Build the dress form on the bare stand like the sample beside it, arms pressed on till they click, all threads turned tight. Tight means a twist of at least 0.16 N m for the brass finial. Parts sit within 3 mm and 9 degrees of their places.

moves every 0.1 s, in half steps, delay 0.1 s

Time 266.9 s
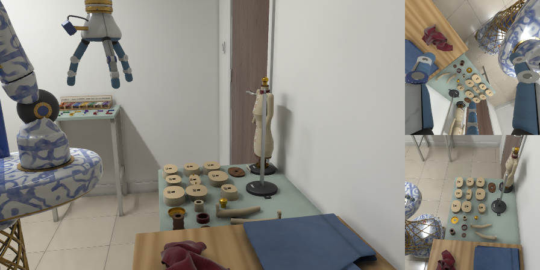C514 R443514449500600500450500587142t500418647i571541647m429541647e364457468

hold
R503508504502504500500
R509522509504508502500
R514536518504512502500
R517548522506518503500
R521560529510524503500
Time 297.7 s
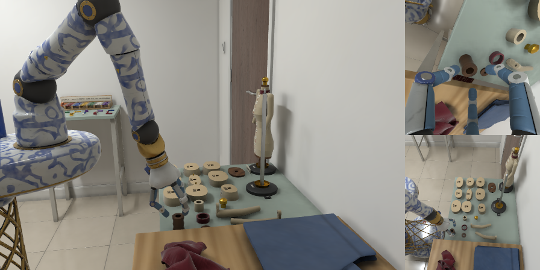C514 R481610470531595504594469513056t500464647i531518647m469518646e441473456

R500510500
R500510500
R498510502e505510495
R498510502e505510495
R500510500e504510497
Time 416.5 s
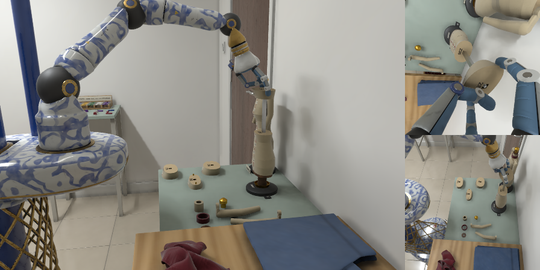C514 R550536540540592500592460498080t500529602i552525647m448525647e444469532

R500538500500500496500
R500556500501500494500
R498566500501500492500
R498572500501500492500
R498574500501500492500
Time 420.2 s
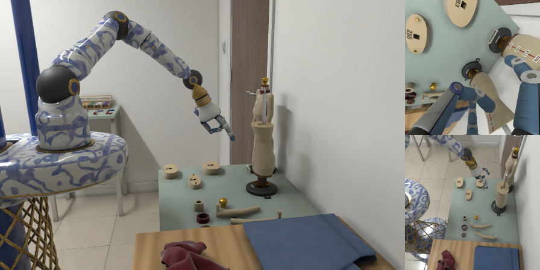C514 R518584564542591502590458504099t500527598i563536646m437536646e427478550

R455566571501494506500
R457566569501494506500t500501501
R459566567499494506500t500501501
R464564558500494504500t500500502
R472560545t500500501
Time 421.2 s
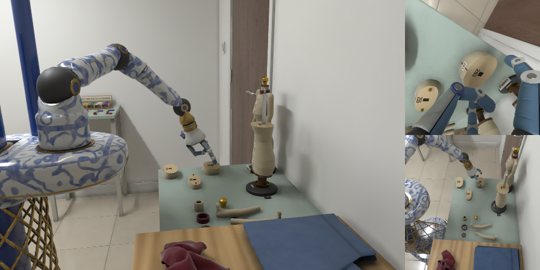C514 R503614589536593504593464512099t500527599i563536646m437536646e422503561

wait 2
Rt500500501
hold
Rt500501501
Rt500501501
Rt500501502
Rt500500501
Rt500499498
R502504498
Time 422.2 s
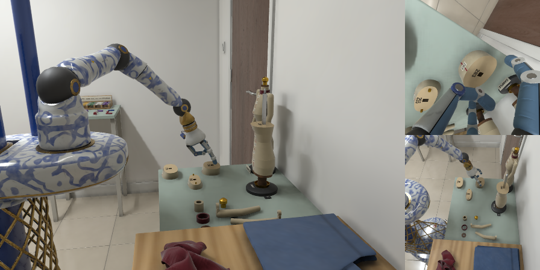C514 R503614589536593505593464512100t500528601i563536646m437536646e423503561

R502508498t500499498
R502510500
R500508500
R500508500500498500500
R500510498
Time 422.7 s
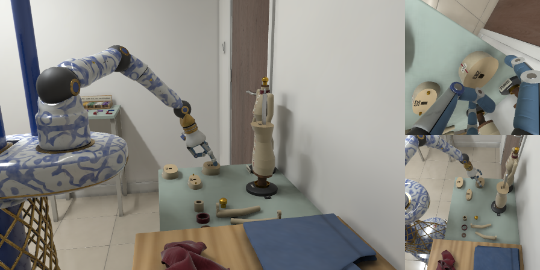C514 R503616589536593505593464512099t500527598i563536646m437536646e423505561

R500512498t500501501
R500510500
R500510500t500501501
R500510500t500500502
R500510500t500500502
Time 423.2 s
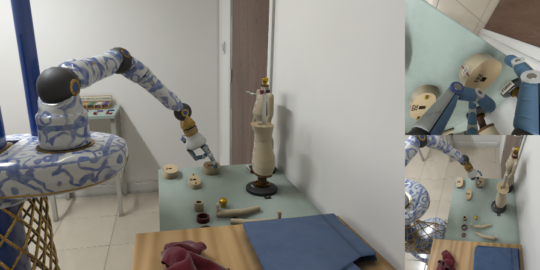C514 R503619589536593505592464513100t500528600i563536646m437536646e424507562

R500510500t500500501
R500510500t500500498
R500510500t500499497
R500510498
R502510498
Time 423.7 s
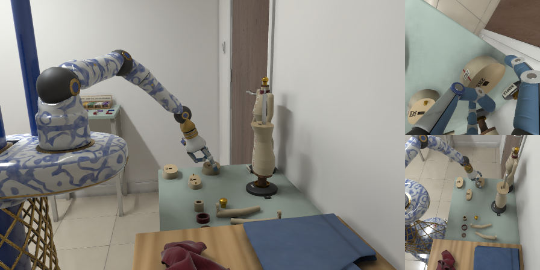C514 R503622589536593505592464513099t500527599i563536646m437536646e425509562

R502510500
R500508500
hold
Rt500501501
hold
R500500500t500501501
Rt500500502
Rt500500502
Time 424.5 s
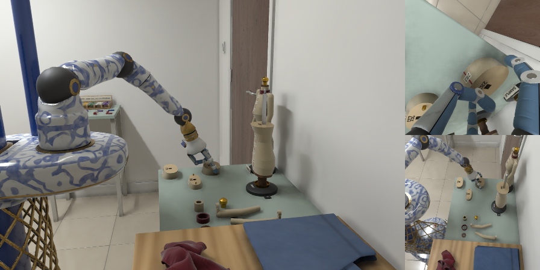C514 R504624589536593505592464513100t500528599i563536646m437536646e426510562

Rt500500501i485492502m513493502
Rt500500498i484491502m515491502
Rt500499497i486492501m514492501
Ri483492500m516492500
Ri480492501m519493501
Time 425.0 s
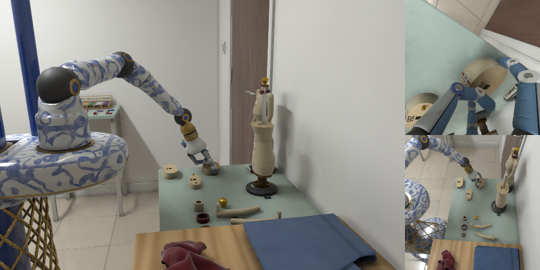C514 R504624589536593505592464513088t500528600i556530648m443531648e426510562

Ri480494501
Rm519496501
hold
Rt500501501i481496500
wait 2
R500480500
R500458498
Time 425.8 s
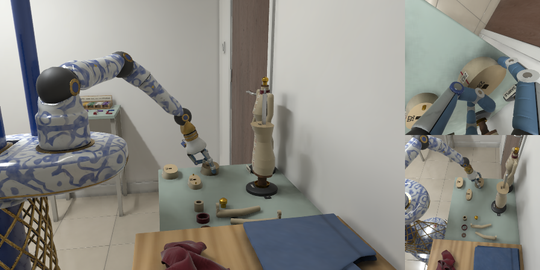C514 R503624589536593505592464513085t500528599i555527648m444528647e426510562

R502436496
R507424493
R518412484
R528406473e496440483
R535404462e501440478
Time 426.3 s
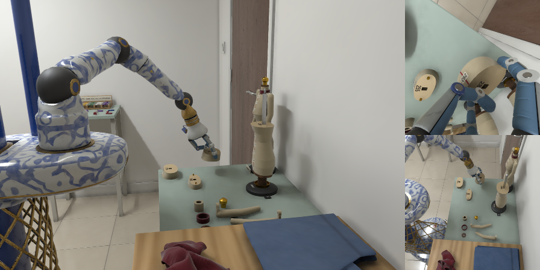C514 R506605586536593505592464513085t500528599i555527648m444528647e424497559

R535404460498500500500
R537402460
R539402459
R539404459
R539404461
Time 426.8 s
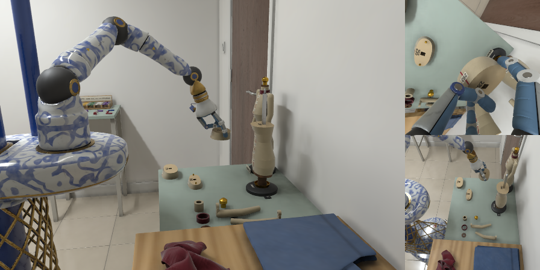C514 R516579576536593505592464513085t500528599i555527648m444528647e425481552

R539402461
R537402460
R537404458e510468471
R539404459e512472471
R539404461e516474470
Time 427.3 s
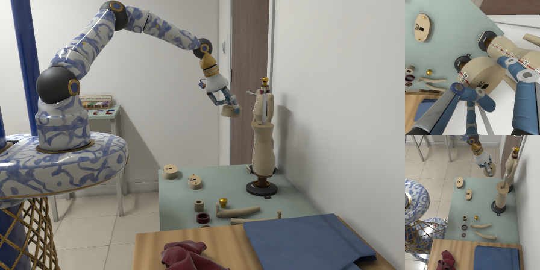C514 R526553565536593505592464513085t500528599i555527648m444528647e428469543

R539404461e518476468
R539404461e522480469
R540410457e526486469
R544428453e532492472
R547450449e538500472
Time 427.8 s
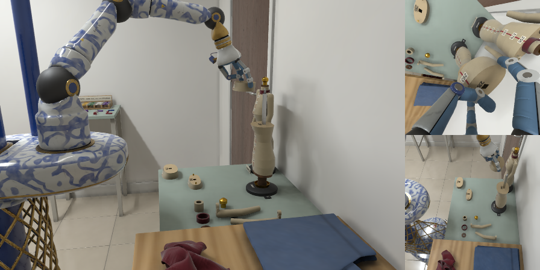C514 R535530555536593504592464513085t500528599i555527648m444528647e433463534

R549476448e541506475
R549496448e543512479
R544506453
R535508464
R519504480
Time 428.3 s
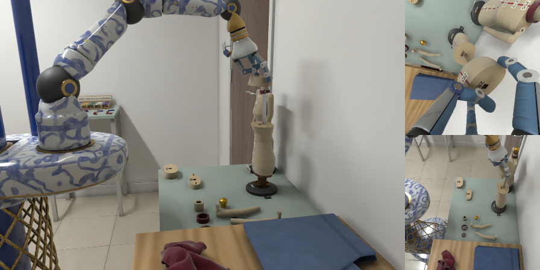C514 R548525541535594504593465513085t500528599i555527648m444528647e444465528

hold
hold
R500500500
hold
R500504500500502496500
R500508500503502494500
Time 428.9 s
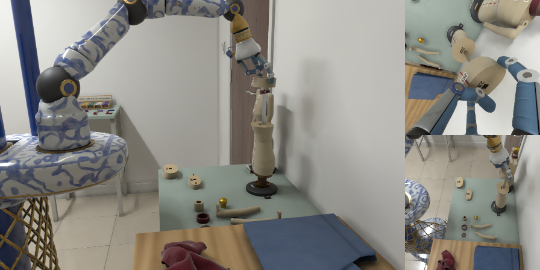C514 R550525539536593504592464513085t500528599i555527648m444528647e446466527

R498510500502502496500
R500510500500502498500
R500510500500502498500
R500510500
R500510498
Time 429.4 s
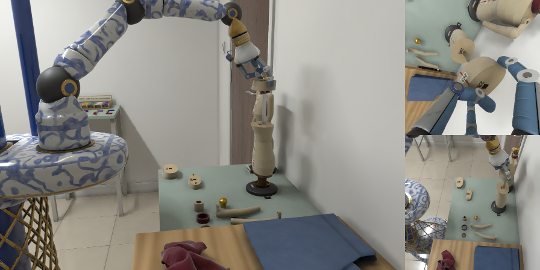C514 R550528539539592505591461511085t500528599i555527648m444528647e445465528

R500510498
R500510500
R500510500
R500510500
R500510500
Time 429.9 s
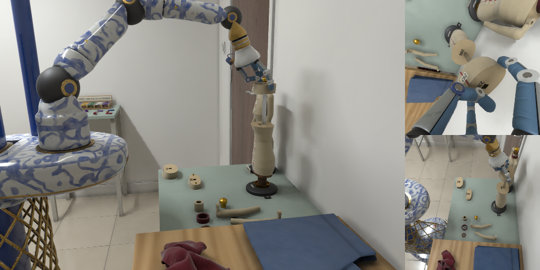C514 R550531539539592505591461511085t500528599i555527648m444528647e445466528

R500510500
R500512500
R498512500
R498510500
R500510500
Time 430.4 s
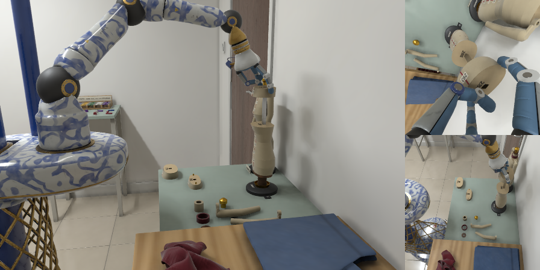C514 R550534539539592505591461511085t500528599i555527648m444528647e445466529

R500510500
hold
hold
R500498498
hold
R500502500
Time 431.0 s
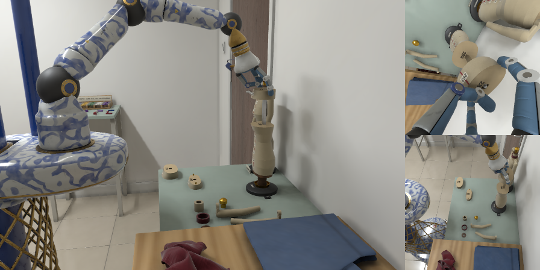C514 R550536539539592505591461511085t500528599i555527648m444528647e445467529

R500514500
R500530500
R500544498500500498500
R500554500
R498560500500500496500e504516515
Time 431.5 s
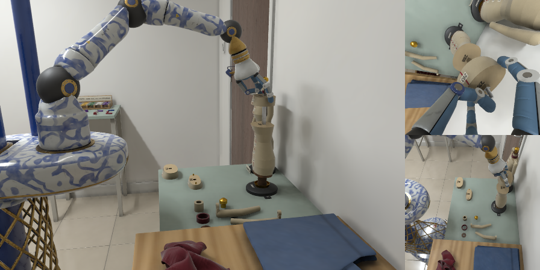C514 R550543539539592505591460511085t500528599i555527648m444528647e446468530

R500562500e504518515
R500558500e507518511
R500548498500500498500
R498536498
R498524500
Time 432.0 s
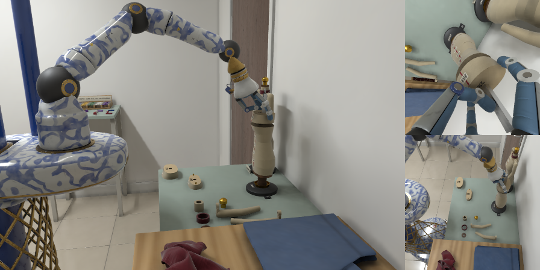C514 R550558539541591505590458511085t500528599i555527648m444528648e447472533

R500514500
hold
hold
hold
Ri508505500m493504500
Ri507504501m495503501
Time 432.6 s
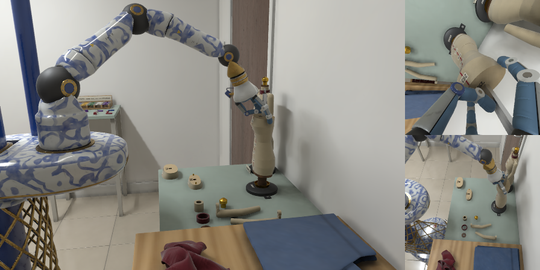C514 R550560539542591505590458511085t500528599i555527648m444528648e448473533

Rt500500501i507504500m495503501
Ri507505499m494504500
Rt500500502i507507499m493507499
Ri505507499
Rt500500502m497505499
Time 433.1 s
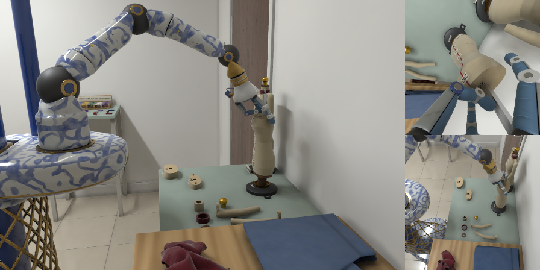C514 R550560539541591505590458511101t500528600i566534648m435534648e448473533

Rt500500501
Rt500499497
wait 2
Rt500500499
R496498500
R484486498
R466474496
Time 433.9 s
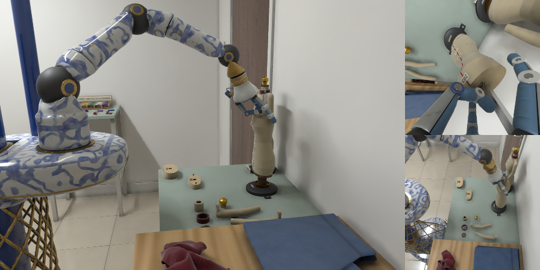C514 R550560539541591505590458511106t500527598i568539647m432539647e448473533

R440472493t500500501
R420484496
R406506508t500500502
R402526522500498502500t500501502e434472512
R405544536e443488519
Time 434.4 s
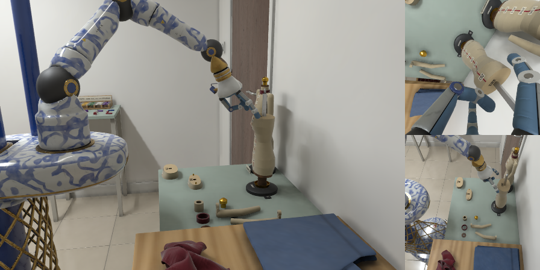C514 R533556539542591506590458510107t500527599i568539647m432539647e435462531

R410554545498498504500
R416558546498498504500t500499498
R418558546500498504500t500499497
R416558546500498504500
R415558548
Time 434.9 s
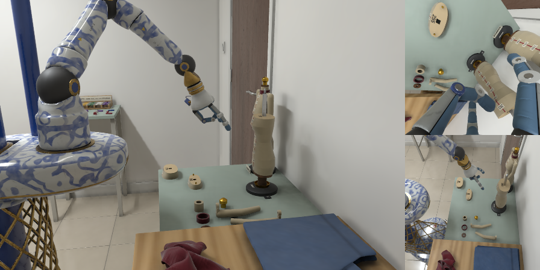C514 R512568549541591506590459512107t500528600i568539647m432539647e422461537

R417558548500498502500
R418558546500498502500
R416558546500498504500t500500501
R415558548500496504500
R415558548t500500501
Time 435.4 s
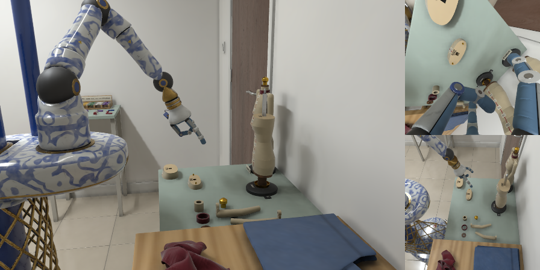C514 R487586563538592506591461514107t500527598i568539647m432539647e412466545

R418558546500498502500t500500501
R418558546500498502500t500501502
R420558544500498504500e448546532
R431558540e454548529
R444556531502498502500t500499498e471544523
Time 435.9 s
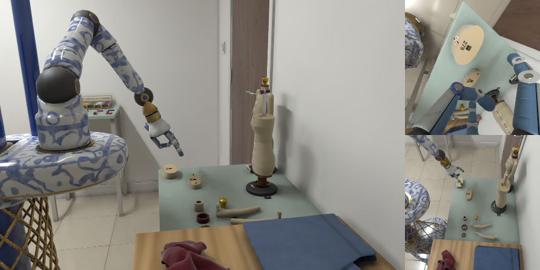C514 R465602575536593506592463517107t500528601i568539647m432539647e399477554

R467552520t500499497e496534518
R487546506e518526514
R498528502e521514509
Re512502501
hold
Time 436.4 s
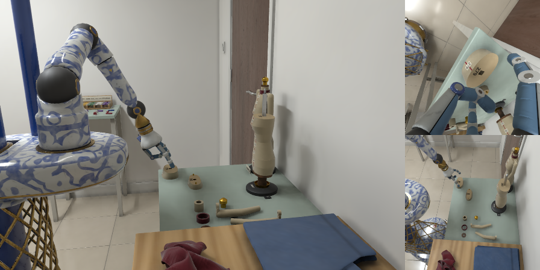C514 R458614580535593506592464517107t500527598i568539647m432539647e396486558

Rt500500501
R500500500
R500504500t500500501
R500508500t500500502
R500510500
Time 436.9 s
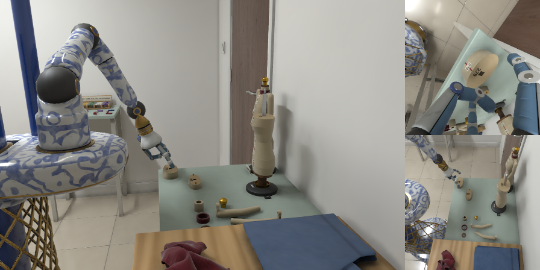C514 R457614580535593507592464517107t500527599i568539647m432539647e397486558

R500512502t500501502
R502510502t500501500
R502510500t500500498
R502510500t500499497
R500510500
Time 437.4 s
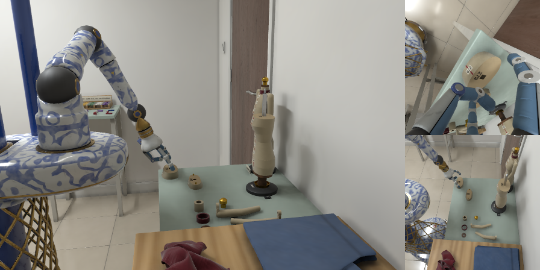C514 R458617580535593507592464517107t500528600i568539647m432539647e399488559

R500510502
R500510500
R500510500
R500510500t500500501
R500510500
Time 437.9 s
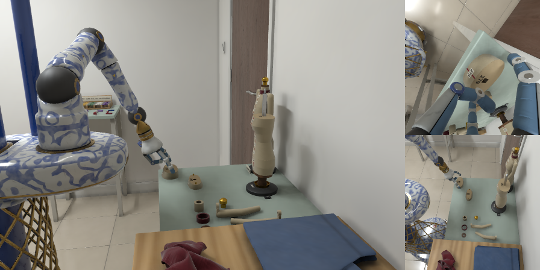C514 R458620580535593507592464517107t500527598i568539647m432539647e401489560

R500510500t500500501
R500510500t500501501
R500510500t500501502
R500512500
R500510500
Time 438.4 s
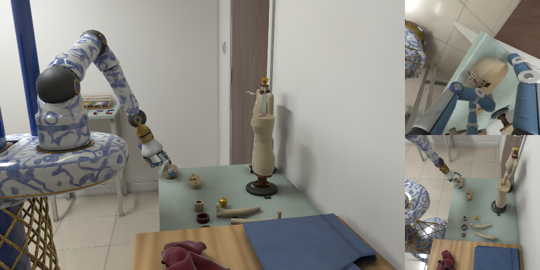C514 R458623580535593507592464517107t500528600i568539647m432539647e403491561

R500506500t500499498
Rt500499497
hold
hold
Ri496498499m503499499
Ri490495502m509495502
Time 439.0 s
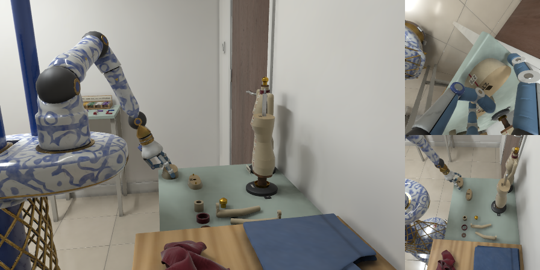C514 R458625580535593507592464517106t500527598i568539647m432539647e404492561

Rt500500501i489494502m510495502
Ri489494501m510494501
Rt500500501i490495500m509495500
Rt500500502i488495501m511495501
Rt500501502i483494501m516495501
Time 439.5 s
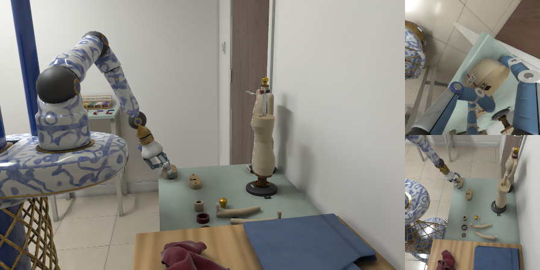C514 R458625580535593507592464517092t500527599i559532648m440532648e404492561

Rt500501502i478494501m521495501
Ri479495501
Rt500499498
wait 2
R500478500
R500456498
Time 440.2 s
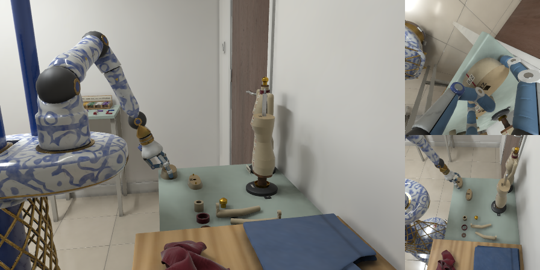C514 R458625580535593507592464517091t500527599i558530648m441531647e404492561

R504440497
R513430496
R532422486
R549418478
R562420472498502500500
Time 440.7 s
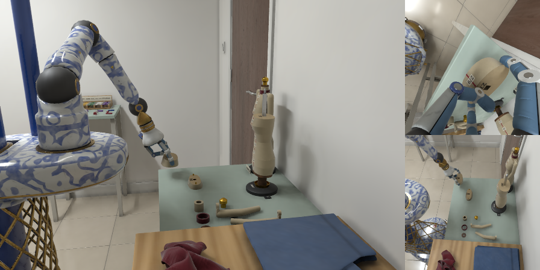C514 R461609579535593507592464517090t500527599i558530648m441531647e398482556

R566420470
R568420470
R570422471500502500500
R570422469
R568420470
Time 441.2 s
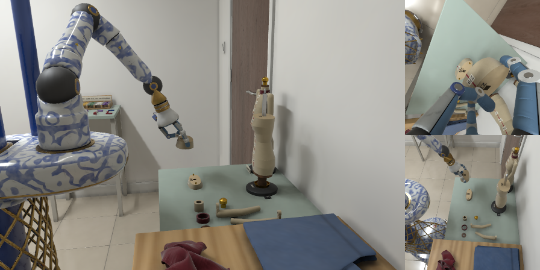C514 R476589572535593506592464516090t500527599i558530648m441531647e403469549

R568420470500502500500
R568422470e516482482
R568422470498502500500e516486484
R568420470e523484481
R568422470
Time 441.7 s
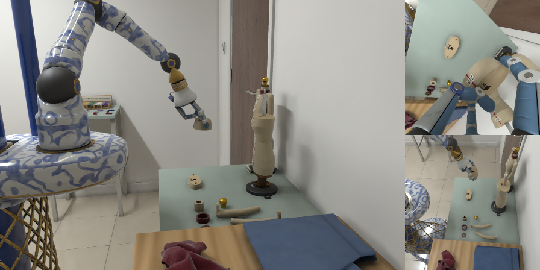C514 R496566563535594506592465515090t500527599i558530648m441531647e409462542

R568422470500502498500
R568420470
R568420470500502500500
R570422471500502500500
R570422469e542502487
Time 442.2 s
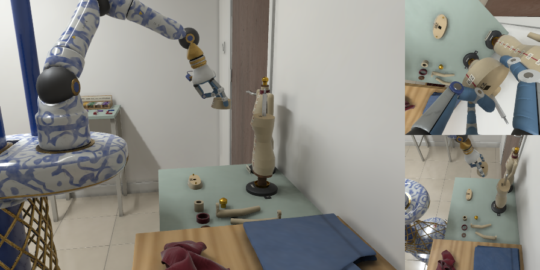C514 R512547556535593505592465514090t500527599i558530648m441531647e417458536

R568424468
R568430470
R570446469500502498500
R570466469
R568486470
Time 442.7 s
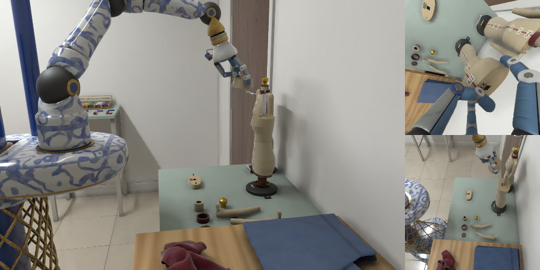C514 R533526547535594504593465513090t500527599i558530648m441531647e430460532

R566500472
R556508475
R543508479
R526504489
hold
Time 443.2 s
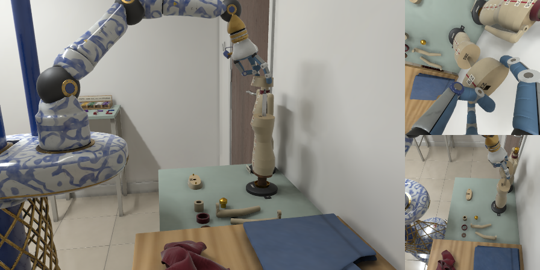C514 R548526540535594504593465513090t500527599i558530648m441531647e445466529

hold
R498498500
hold
R498504498502500496500
R498508498503502494500
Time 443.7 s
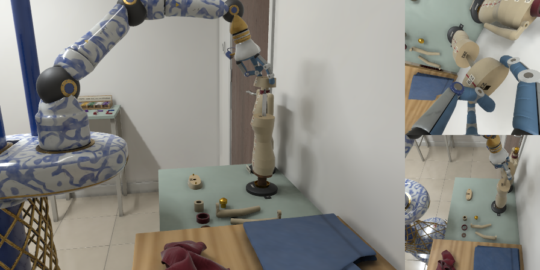C514 R549526539535593504593464513090t500527599i558530648m441531647e446467528

R496508498
R498510498500500496500
R500510498
R498510500e499504508
R500510500
